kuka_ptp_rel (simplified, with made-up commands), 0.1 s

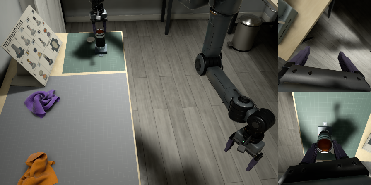R joints 76 79 -118 114 -52 -18 -140, 293 -419 145, 0 0 -100, 98 -18 0, 53. L joints 2 -2 73 102 27 -97 87, 152 622 127, 12 4 -99, 12 -99 -3, 94. Torso joints 599. Base. Camera 773 876 1008, -36 -60 -71, -87 49 4

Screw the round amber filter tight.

R: PTP_REL {A1 -1.10, A2 0.15, A3 1.29, A4 -0.04, A5 -0.23, A6 -0.03, A7 11.64}
R: GRIP(42.9)
